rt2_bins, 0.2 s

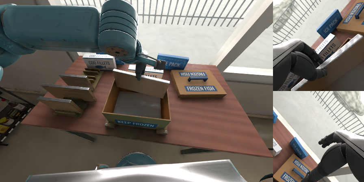R 482 -299 471, 0 0 -100, 100 0 0, 96, tips 15 -12 123, 21 106 124, 4 106 125. L 459 -37 196, 1 -1 -100, -94 35 -1, 11, tips 15 -32 125, 21 -58 126, 4 -58 125. Base. Head -4 53. Camera 182 -5 459, 60 -4 -80, -6 -100 0

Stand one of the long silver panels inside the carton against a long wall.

0 128 128 128 128 128 128 0 128 128 128 128 128 128 128 128 128 140 125 111 128 129 152 255 128 128 128 128 128 128 128 128 128 128 128 128 128 128
